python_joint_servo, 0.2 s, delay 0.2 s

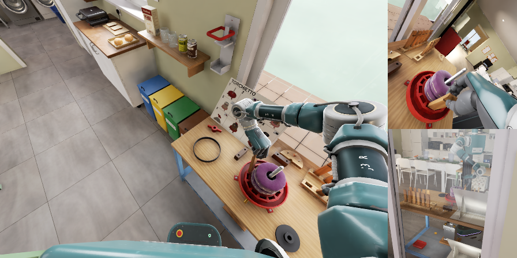R joints 80 34 -117 75 -83 108 -2, 442 -267 211, -26 -7 -96, -72 -65 24, 5, tips 15 35 124, 24 55 126, 6 56 125, -10 43 56, -22 42 51. Torso joints 871. Base. Camera 127 1 822, 58 4 -82, 6 -100 0
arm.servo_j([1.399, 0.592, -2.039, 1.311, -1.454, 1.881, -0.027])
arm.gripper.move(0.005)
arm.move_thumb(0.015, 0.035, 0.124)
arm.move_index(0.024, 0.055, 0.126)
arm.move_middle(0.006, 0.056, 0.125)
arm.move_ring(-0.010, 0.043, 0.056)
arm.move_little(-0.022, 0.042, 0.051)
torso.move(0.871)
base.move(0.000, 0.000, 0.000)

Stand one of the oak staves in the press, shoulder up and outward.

arm.servo_j([1.389, 0.587, -2.039, 1.299, -1.459, 1.874, -0.033])
arm.gripper.move(0.000)
arm.move_thumb(0.016, 0.046, 0.121)
arm.move_index(0.022, 0.049, 0.124)
arm.move_middle(0.006, 0.051, 0.123)
arm.move_ring(-0.011, 0.043, 0.056)
arm.move_little(-0.021, 0.041, 0.051)
